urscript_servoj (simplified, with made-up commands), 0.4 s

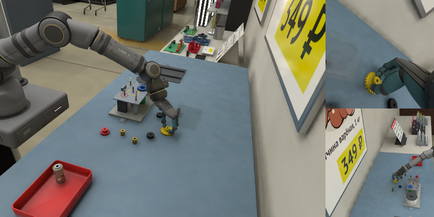R joints -20 52 4 69 -48 45 82, 629 156 21, 0 0 -100, 87 -50 0, 24, tips 13 21 104, 18 57 105, 3 57 105. Torso joints 531. Base. Camera 759 -486 528, -20 81 -55, 95 29 9
servoj([-0.3527, 0.9031, 0.0689, 1.2055, -0.8309, 0.7794, 1.4385])
rq_move(180)
set_thumb([0.013, 0.021, 0.104])
set_index([0.018, 0.057, 0.105])
set_middle([0.003, 0.057, 0.105])
set_torso([0.531])
set_base([0.000, 0.000, 0.0000])

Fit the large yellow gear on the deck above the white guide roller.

servoj([-0.3527, 0.9056, 0.0680, 1.2043, -0.8317, 0.7780, 1.4396])
rq_move(221)
set_thumb([0.013, 0.026, 0.104])
set_index([0.018, 0.048, 0.106])
set_middle([0.003, 0.049, 0.105])
set_base([0.000, 0.000, 0.0001])
